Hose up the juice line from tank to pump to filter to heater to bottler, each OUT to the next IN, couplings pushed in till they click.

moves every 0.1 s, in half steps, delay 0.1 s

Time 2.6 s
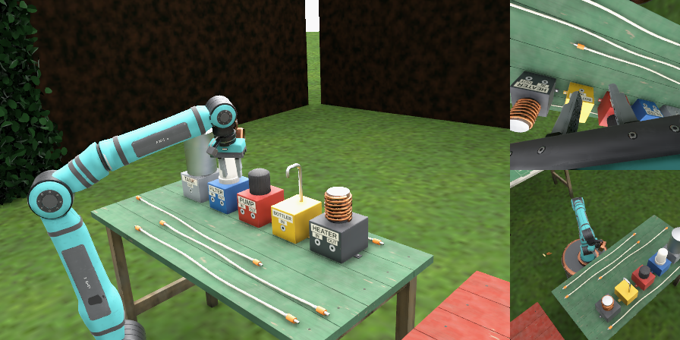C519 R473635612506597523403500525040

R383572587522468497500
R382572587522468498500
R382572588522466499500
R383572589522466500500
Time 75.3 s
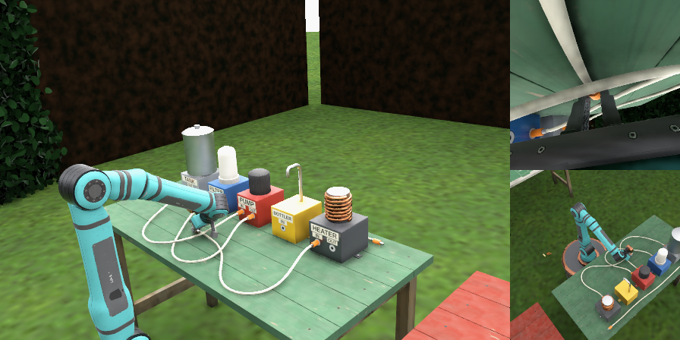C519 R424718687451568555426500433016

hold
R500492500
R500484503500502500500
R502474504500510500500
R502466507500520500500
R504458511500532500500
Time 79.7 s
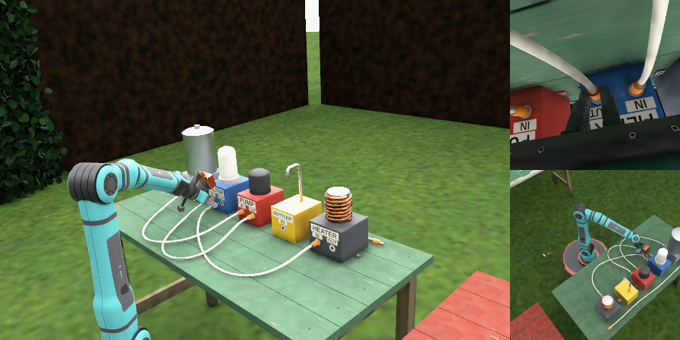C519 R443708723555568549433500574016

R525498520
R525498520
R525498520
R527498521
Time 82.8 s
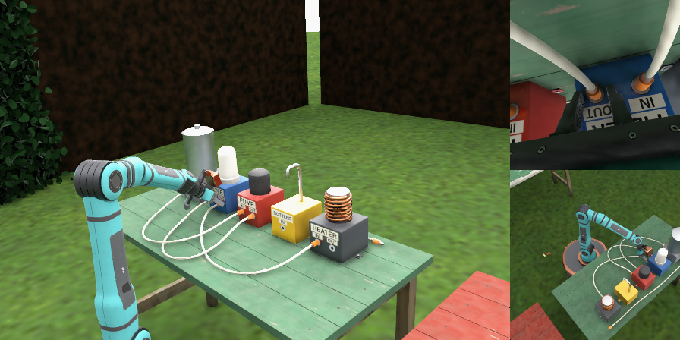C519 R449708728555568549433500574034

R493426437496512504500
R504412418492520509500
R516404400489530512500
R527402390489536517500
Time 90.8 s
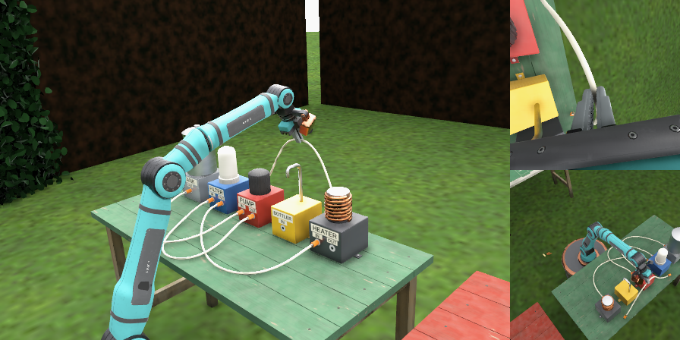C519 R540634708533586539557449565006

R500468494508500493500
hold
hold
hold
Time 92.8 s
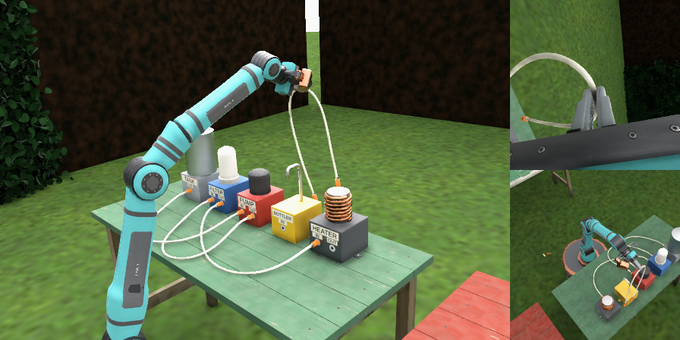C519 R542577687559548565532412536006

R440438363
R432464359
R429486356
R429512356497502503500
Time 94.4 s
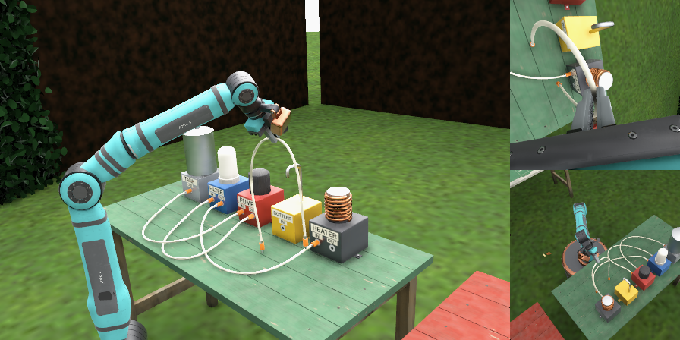C519 R511608614538583541556444561006

R391588394465500533500
R388586397466500529500
R388586397468500527500
R390590403471500524500
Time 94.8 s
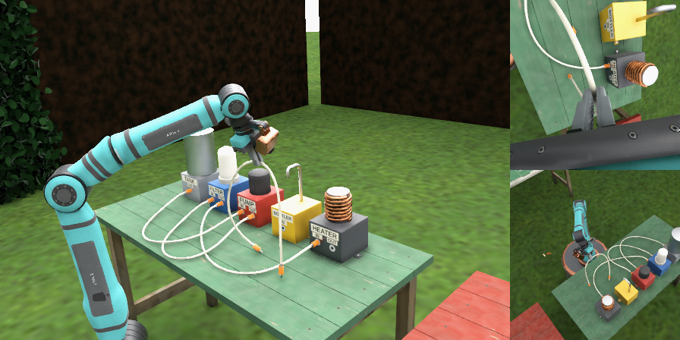C519 R495622599524594526564465569006

R394598407474500525500
R401606411477500522500
R408614419478500520500
R419626428481500518500
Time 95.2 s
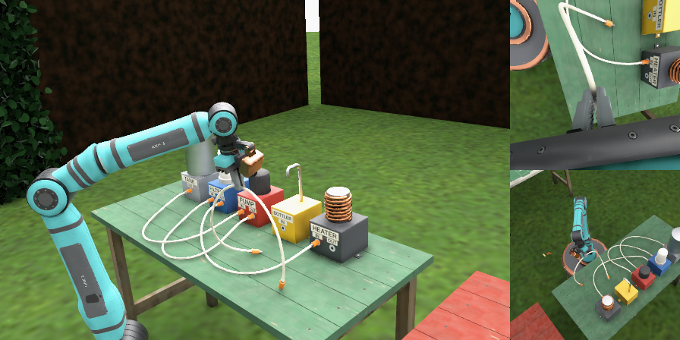C519 R480637585512598513567482572006

R429634438484500515500
R442642450487500512500
R455648457487500509500
R464652468488500508500
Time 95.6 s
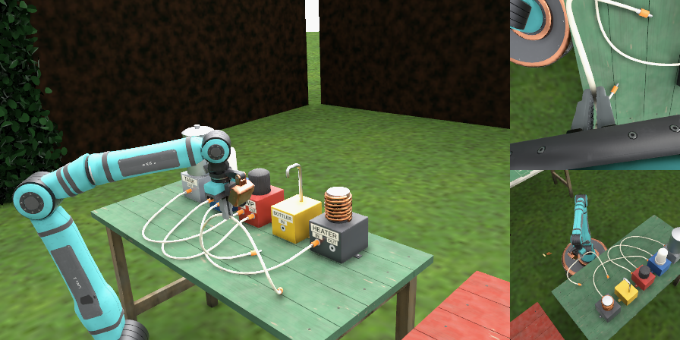C519 R470657576504600505568493573006

R473656474490500507500
R477658481
R481658482
R484660485499500501500
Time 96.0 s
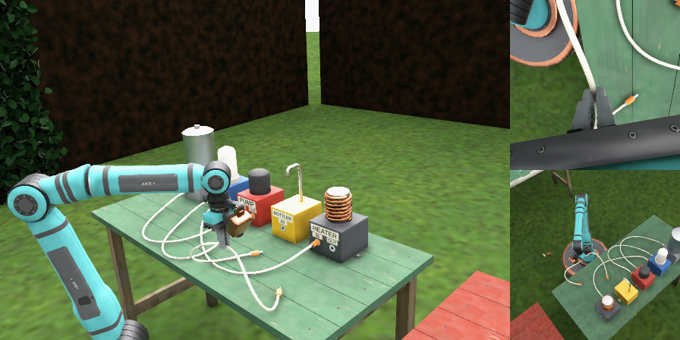C519 R466681572501600500568499573006

R486658488
R489646491
R492630494
R493604496
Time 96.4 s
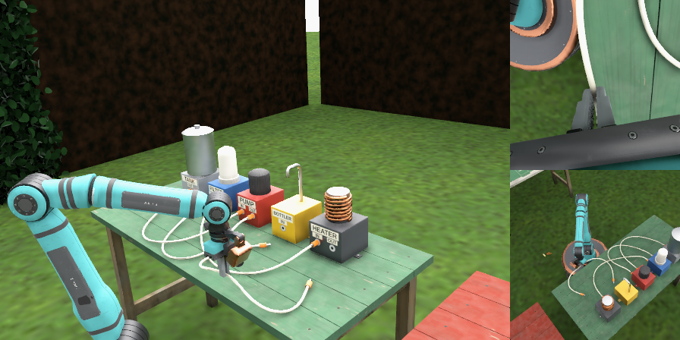C519 R464705570500600500568500573006

R494578497
R496548498
R499524499
hold
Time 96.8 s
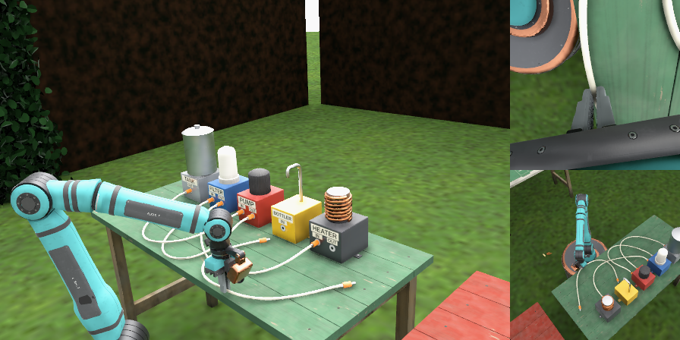C519 R463717570500600500568500573006

hold
hold
hold
hold
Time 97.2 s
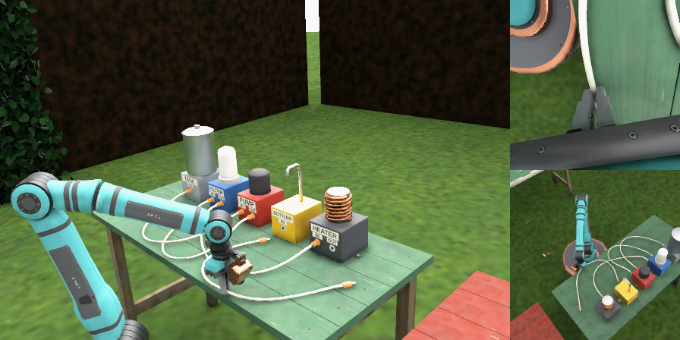C519 R463718570500600500568500573006

hold
hold
hold
R499500499500500500540
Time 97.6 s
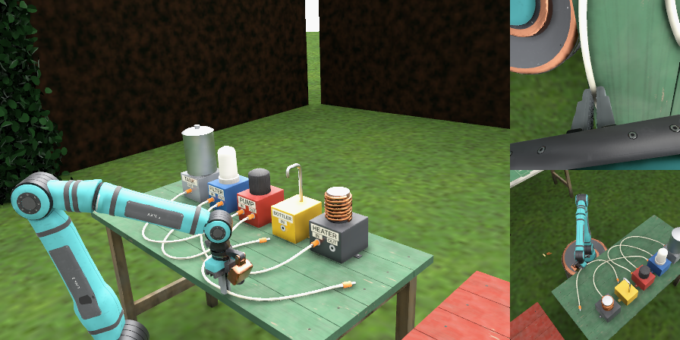C519 R463718570500600500568500573006

R499500499500500500540
R499500499500500500540
R499498499500500500540
R499498499500500500540
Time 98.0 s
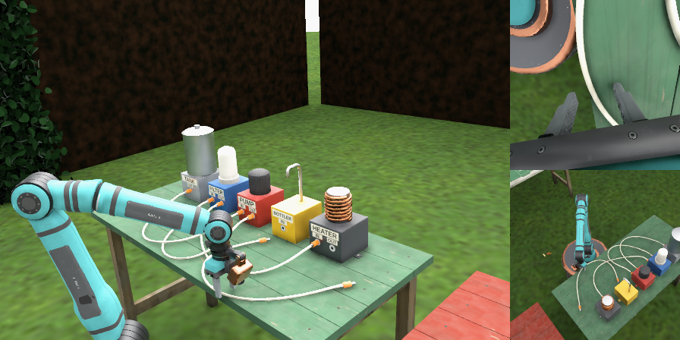C519 R463718570500600500568500573063

R499498499500500500526
hold
hold
R499492499
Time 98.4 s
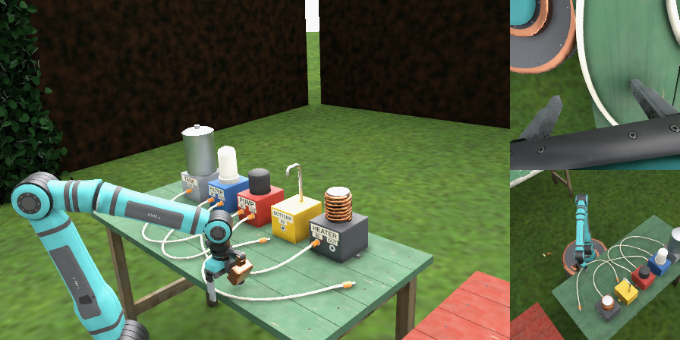C519 R463718570500600500568500573100

R496484496
R493470493499496499500
R490456490495488494500
R490442493491478487500
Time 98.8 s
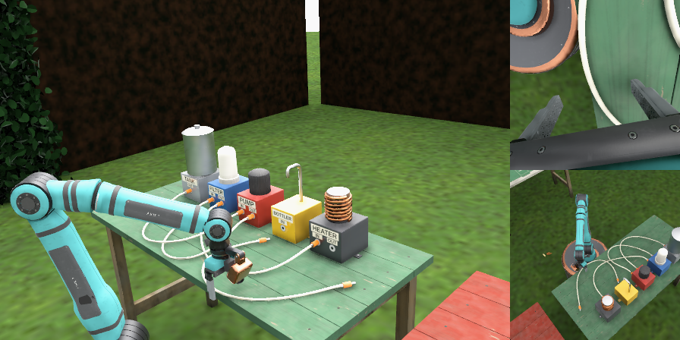C519 R463716569500600500568500574100

R492432497487470482500
R498428507483462477500
R506428518483460475500
R515434531485458472480
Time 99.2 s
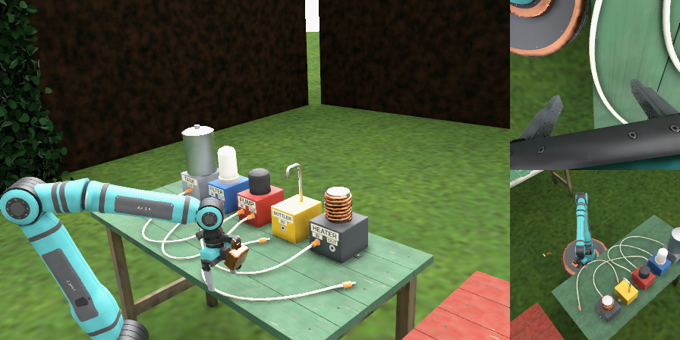C519 R462706569509599493556500583100

R524442542486458471500
R529454552488456470472
R536464560490456469500
R539470566491456469480
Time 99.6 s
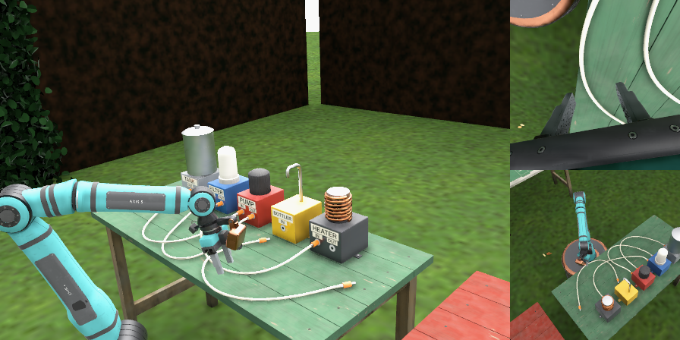C519 R466698576526596490536500593060

R541476568494458470500
R541478569495458468500
R541478571497458468500
R539476572498456468500
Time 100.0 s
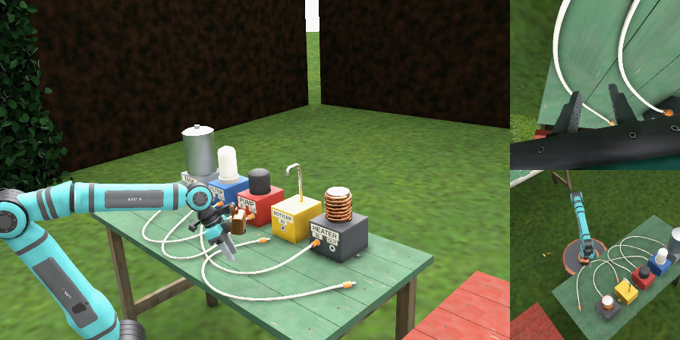C519 R472694586542590493514501599040

R539474572500456468500
R536470572502456468500
R536466572504456468500
R534462572506456468500
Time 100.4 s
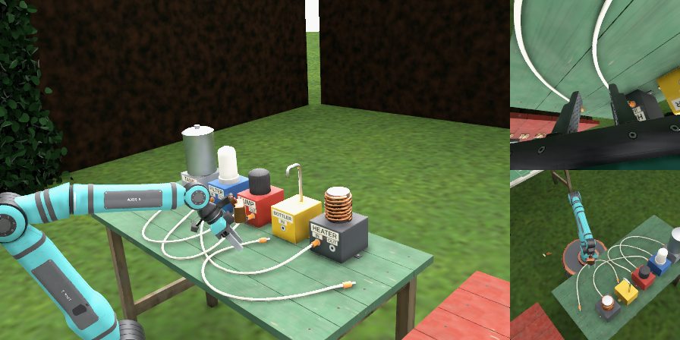C519 R478690597557582504492501600040

R532460572508456469500
R529460566509460471500
R524462555510466476500
R518468540507476481500
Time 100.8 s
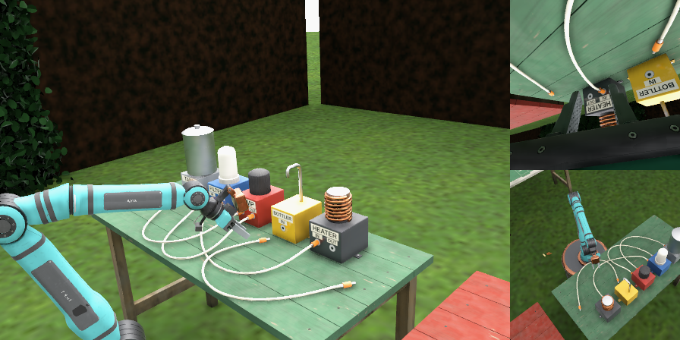C519 R482685608566572520470501595040

R511478523
hold
hold
hold
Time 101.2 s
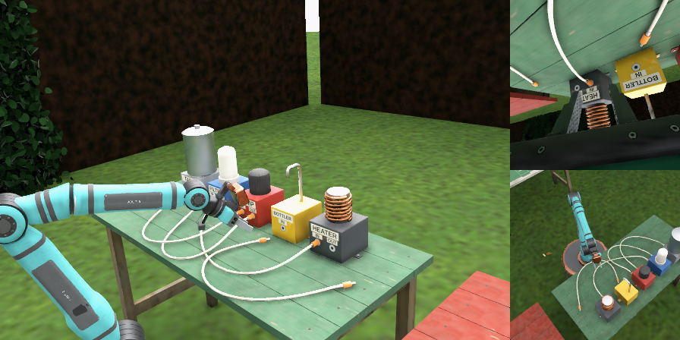C519 R484682612569568527463501593040

hold
R503508520500500500496
R507520546500502500500
R514536579500504500500
R520546601500506500500
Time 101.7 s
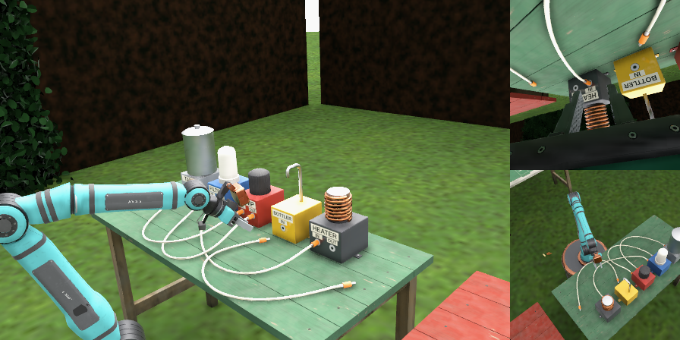C519 R485682614569567527463501593036

R523554616502506501500
R524556623502506501500
R522560625502506501500
R521562625500506500500
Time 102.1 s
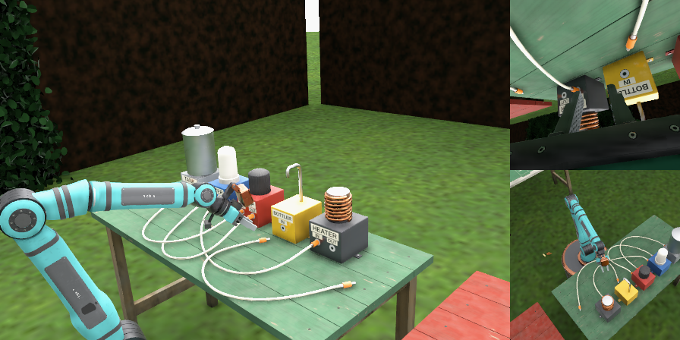C519 R488690629569568525466501594036

R521568622500506500500
R521574613502506501500
R516582583502506501500
R512588552502506501500
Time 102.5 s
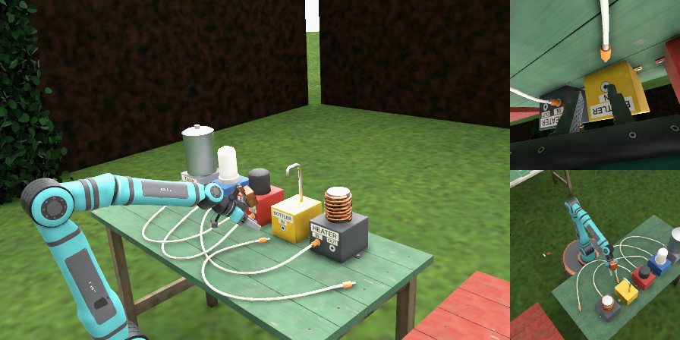C519 R492700648570568522469501595036

R511584524500506500500
R510574509500506500500
R509556505500506500500
R506540502
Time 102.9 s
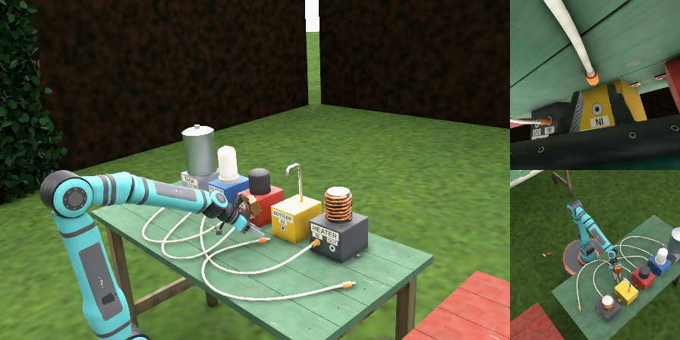C519 R494713654571568520473501596036

R504522501
hold
R501502498500502500500
R499498498500502500464
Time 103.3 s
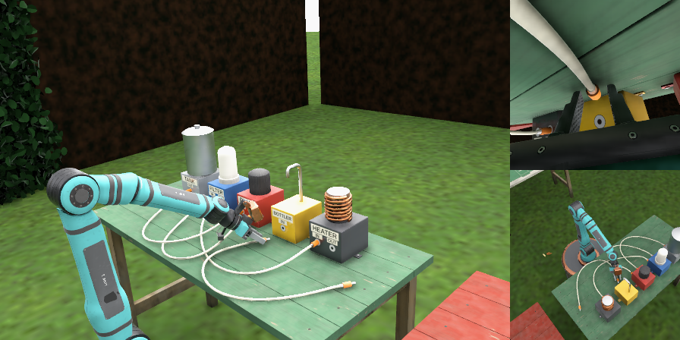C519 R495718655571568519474500597036

hold
hold
hold
hold
